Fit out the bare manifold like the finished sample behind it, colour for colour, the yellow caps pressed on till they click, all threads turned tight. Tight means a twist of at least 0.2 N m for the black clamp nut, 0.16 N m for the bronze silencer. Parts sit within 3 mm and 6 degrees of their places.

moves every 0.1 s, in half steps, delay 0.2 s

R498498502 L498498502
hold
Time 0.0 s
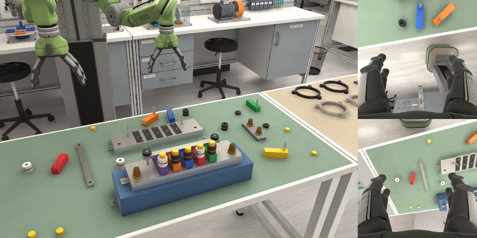C532 R408603477500600500598500519126t518426647i518574647m482574647r482426647e368556541 L492623558500600500402500482126t518574647i518426647m482426647r482574647e437579609

hold
hold
R496498502
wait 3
B502504500
B508513500
B514524500
B520534500
B525543500
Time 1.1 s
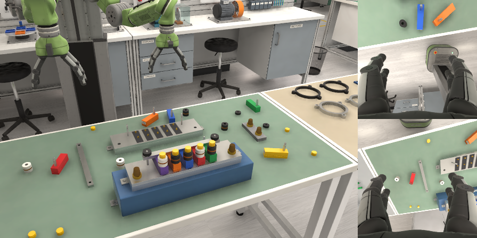C532 R408603477500600500598500519126t518426647i518574647m482574647r482426647e370556540 L492623558500600500402500482126t518574647i518426647m482426647r482574647e439580608

B529549500
B532553501
B532555501
B532554500
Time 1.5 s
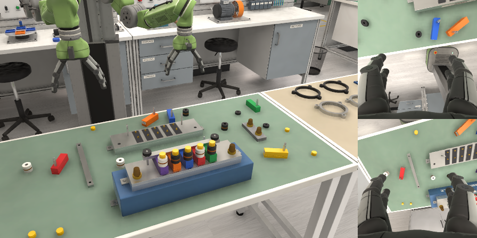C532 R430603469500600500598500519126t518426647i518574647m482574647r482426647e390556533 L513623550500600500402500482126t518574647i518426647m482426647r482574647e459580601

B530551500
B528546500
B524540500
B518532500
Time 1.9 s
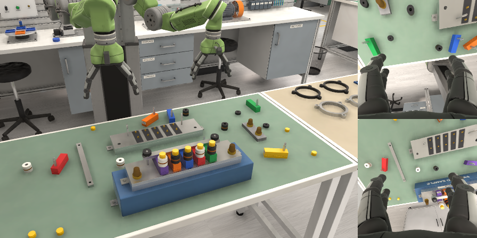C532 R453603461500600500598500519126t518426647i518574647m482574647r482426647e415556524 L537624542500600500402500482126t518574647i518426647m482426647r482574647e484579592

B512522500
B507511500
L490494505
hold
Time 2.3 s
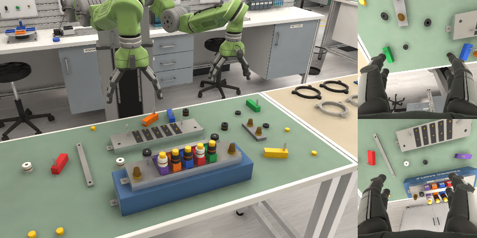C532 R471603454499600500598501519126t518426647i518574647m482574647r482426647e431556519 L555624536499600500402500481126t518574647i518426647m482426647r482574647e500579587

hold
hold
hold
hold
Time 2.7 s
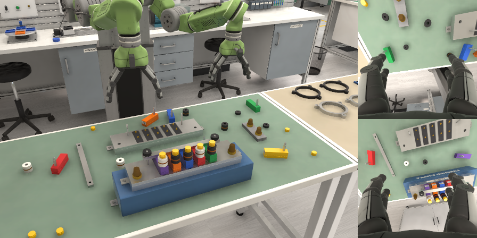C532 R471602454500600500598500519126t518426647i518574647m482574647r482426647e431556518 L555623536500600500402500482126t518574647i518426647m482426647r482574647e500579586

hold
hold
hold
L496498500t500499500i500501500m500501500r500499500
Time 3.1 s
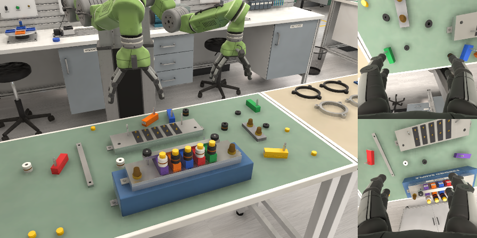C532 R473603454500600500598500519126t518426647i518574647m482574647r482426647e432556518 L556624535500600500402500481126t518574647i518426647m482426647r482574647e501580586

L508500493t500494500i500506500m500506500r500494500
L521504482502498500500t500488500i500512500m500512500r500488500
L535512463504496500500t500488500i500512500m500512500r500488500
L546524448506492502500t500491500i500511500m500511500r500489500
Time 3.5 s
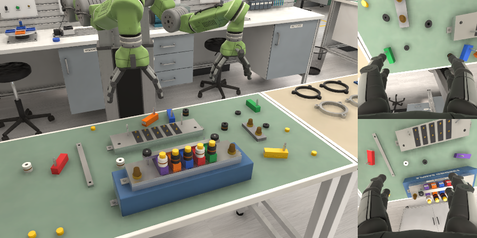C532 R472603454500600500598500519126t518426647i518574647m482574647r482426647e432556518 L557624535500600500402500481126t518572647i518428647m482428647r482572647e502580585

L546542446510486503500t500494500i500511500m500511500r500489500
L541558451514480503500t500495500i500511500m500511500r500489500
L535568453516478503500t500495500i500511500m500511500r500489500
L529570458516478503500t500494500i500511500m500511500r500489500
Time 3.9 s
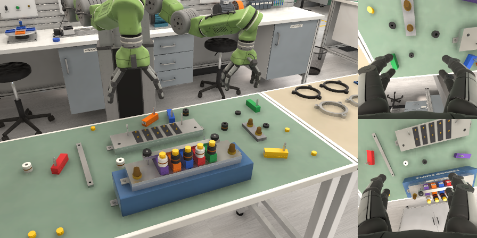C532 R472603454500600500598500519126t518426647i518574647m482574647r482426647e432556518 L565628526498600505403499477103t518560647i518441647m482441647r482559647e512579574

L523560464512480503500t500492500i500511500m500511500r500489500
L518550475508486501500t500492500i500511500m500511500r500489500
Re502496496 L509534487504492500500t500491500i500512500m500512500r500488500e520510476
L500522496t500491500i500512500m500512500r500488500
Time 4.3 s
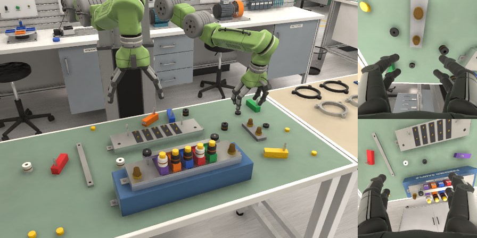C532 R472603454500600500598500519126t518426647i518574647m482574647r482426647e432556518 L573644516491598518408499460080t518552647i518456647m482456647r482544647e524578560

L496508502t500491500i500512500m500512500r500488500
L496502502t500490500i500507500m500507500r500493500
Lt500488500i500506500m500506500r500494500
Lt500488500i500504500m500504500r500496500
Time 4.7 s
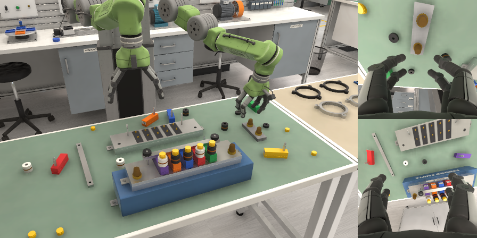C532 R472603454500600500598500519126t518426647i518574647m482574647r482426647e432556518 L574650514490598520410500457055t518540647i518469647m482469647r482531647e527580557

Lt500495499i500509498m500509498r500491498
Lt500481493i500530488m500530488r500470488
Lt500496500i500501500m500501500r500499500
Lt500486496i500514495m500514495r500486495
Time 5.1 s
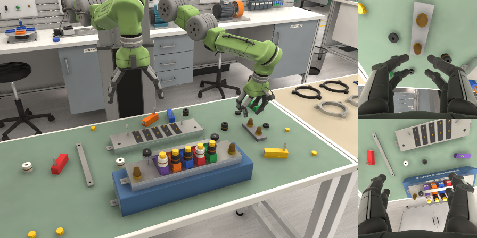C532 R472603454500600500598500519126t518426647i518574647m482574647r482426647e432556518 L574650514491598520410500457038t518528647i518475647m482475647r482525647e527580557

Lt500506503i500484505m500484505r500516505
hold
L496498502
L496496504
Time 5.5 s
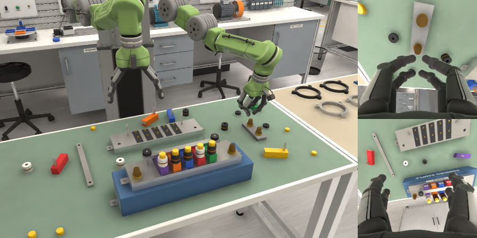C532 R472603454500600500598500519126t518426647i518574647m482574647r482426647e432556518 L574650514491598520410500457012t518517644i518489643m482489643r482511643e527580557

hold
hold
hold
L496510502
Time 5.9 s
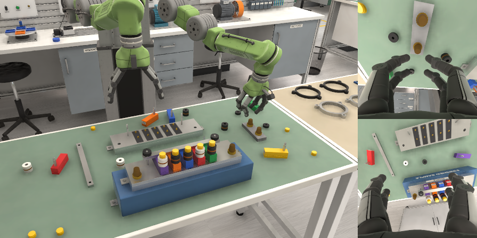C532 R472603454500600500598500519126t518426647i518574647m482574647r482426647e432556518 L574650514491598520410500457031t518524646i518477646m482477646r482523646e527580558

L498522502
L498532502
L498536502500500500500
L498530502
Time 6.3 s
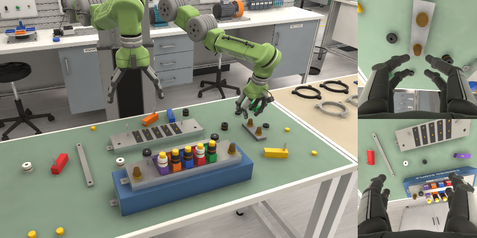C532 R472603454500600500598500519126t518426647i518574647m482574647r482426647e432556518 L574654514491598520410500457032t518524646i518476646m482476646r482524646e527581557

L498516502
L496508502
hold
L498498502
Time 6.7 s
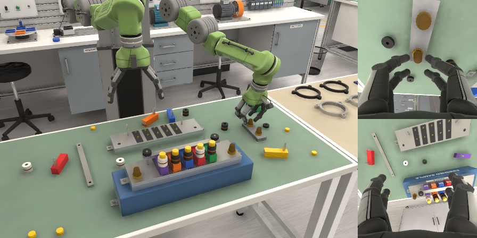C532 R472603454500600500598500519126t518426647i518574647m482574647r482426647e432556518 L574660514490598520410500457032t518524646i518476646m482476646r482524646e528583557

L498498502
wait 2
Lt500498500i500502500m500502500r500498500
Lt500495500i500504500m500504500r500496500
hold
Lt500495500i500504500m500504500r500496500
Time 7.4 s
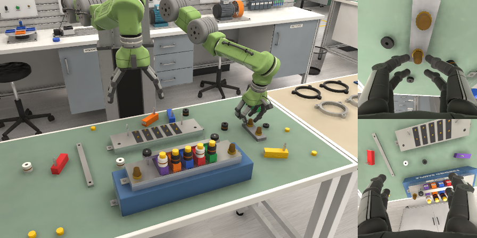C532 R472603454500600500598500519126t518426647i518574647m482574647r482426647e432556518 L574660514490598520410500457030t518523646i518477646m482477646r482523646e527583557

Lt500495500i500504500m500504500r500496500
Li500504500m500504500r500496500
Lt500495500i500504500m500504500r500496500
Lt500495500i500504500m500504500r500496500
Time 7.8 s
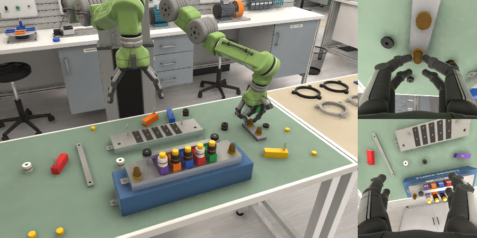C532 R472603454500600500598500519126t518426647i518574647m482574647r482426647e432556518 L574660514490598520410500457019t518516646i518482646m482482646r482518646e527583557

Lt500501500i500499500m500504500r500496500
Lm500504501r500496501
Lm500504500r500496500
Lm500505500r500495500
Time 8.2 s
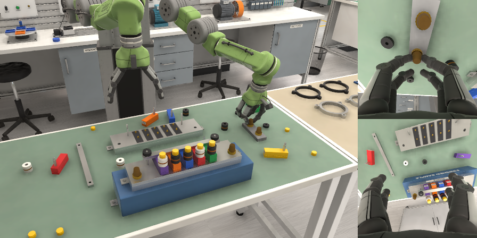C532 R472603454500600500598500519126t518426647i518574647m482574647r482426647e432556518 L574660514490598520410500457016t518515647i518482647m482486646r482514646e527583557

Lm500506500r500494500
hold
Lm500505500r500495500
Lt500495498i500506498m500505497r500495497
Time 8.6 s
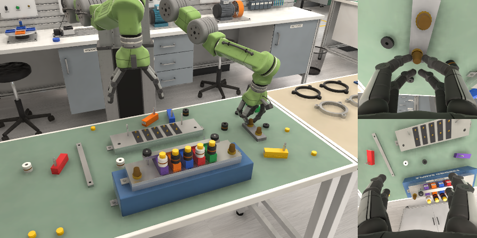C532 R472603454500600500598500519126t518426647i518574647m482574647r482426647e432556518 L574660514490598520410500457019t518516647i518482646m482491647r482509647e527583557

Lt500488496i500516495m500514493r500486493
Lt500495500i500501500m500503499r500497499
Lt500496499i500506498m500508497r500492497
Lt500490496i500516494m500517492r500483492
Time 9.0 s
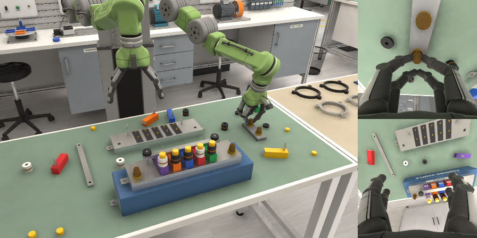C532 R472603454500600500598500519126t518426647i518574647m482574647r482426647e432556518 L574660514490598520410500457015t518514646i518483646m482494646r482506646e527583557

Lt500485492i500525488m500525486r500475486
L498490502i500524489
L498482502t500484493i500524489m500525486r500475486
L494472500
L484466499
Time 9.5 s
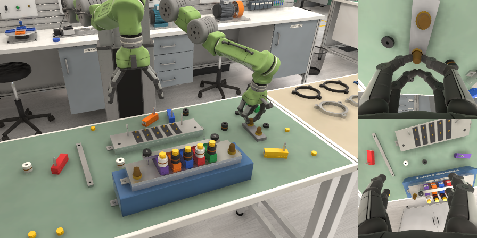C532 R472603454500600500598500519126t518426647i518574647m482574647r482426647e432556518 L574659514490598520410500457013t518513646i518484646m482495646r482505646e527583557

L451472494500498500500
L415484488500496500500
L397488486500494500500
L391490484500494502500e449506518
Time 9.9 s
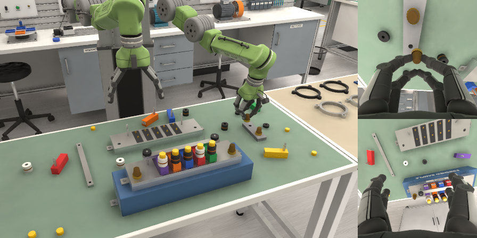C532 R472603454500600500598500519126t518426647i518574647m482574647r482426647e432556518 L567653513491598520410500456013t518513646i518484646m482495646r482505646e524582558

L391492484500494502500e453506515
L393492484500494502500e457502515
L393490484500494502500
L393492486500494502500
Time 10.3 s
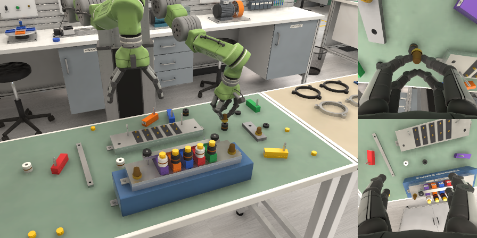C532 R472603454500600500598500519126t518426647i518574647m482574647r482426647e432556518 L544651509490598519412500452013t518513646i518484646m482495646r482505646e512583563

L405494485500494500500
L421496488500494502500
L451506494
L482514499
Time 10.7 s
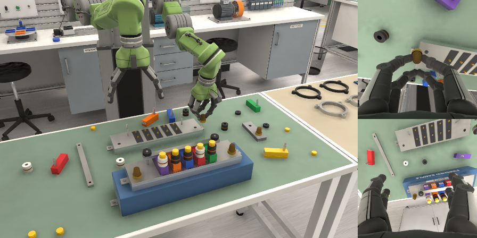C532 R472603454500600500598500519126t518426647i518574647m482574647r482426647e432555518 L523650506490598518414501449013t518513646i518484646m482495646r482505646e504582567

L496512500
hold
hold
L498500502
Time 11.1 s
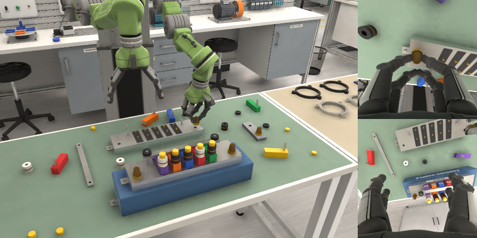C532 R472603454500600500598500519126t518426647i518574647m482574647r482426647e432555518 L518652505488598519415500448013t518513646i518484646m482495646r482505646e502582567

hold
hold
hold
L494502500500500498500
L492504503
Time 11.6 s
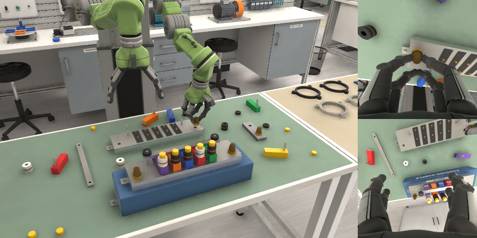C532 R472603454500600500598500519126t518426647i518574647m482574647r482426647e432555518 L518653505488598519415500448013t518513646i518484646m482495646r482505646e502582567

L492506503
L496506502
L498506502
L500506502
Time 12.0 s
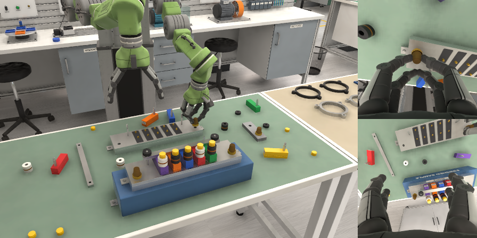C532 R472603454500600500598500519126t518426647i518574647m482574647r482426647e432555518 L517654505489598519415500448013t518513646i518484646m482495646r482505646e502583567

L500506502
L498504502
hold
hold
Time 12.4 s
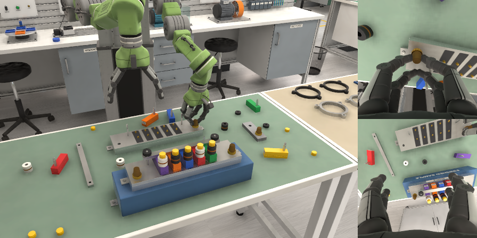C532 R472603454500600500598500519126t518426647i518574647m482574647r482426647e432555518 L518655505489598519415500448013t518513646i518484646m482495646r482505646e502583567

L500502504500520500500
L502502506500544500500
L504502506500566500500
Re500498498 L508502505502584500500e492522499
